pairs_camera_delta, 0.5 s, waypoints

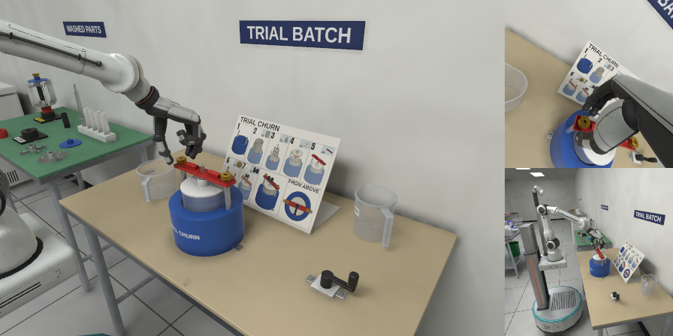R -211 -40 996, 3 90 44, 76 -31 58, 47, tips 22 32 177, 34 100 178, 9 100 178, -14 58 92, -30 55 85. Base. Camera 641, -3 -90 -44

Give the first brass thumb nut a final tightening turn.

position x=+2 y=-22 z=-14 rotation rx=+0.0 ry=-0.4 rz=-0.2 grip=-1 thumb thumb_x=+0 thumb_y=+1 thumb_z=+0 index index_x=+0 index_y=+0 index_z=+0 middle middle_x=+0 middle_y=+1 middle_z=+0 ring ring_x=+0 ring_y=+0 ring_z=+1 little little_x=+0 little_y=+0 little_z=+0 | base forward=+0 left=+0 turn_left=+0.0
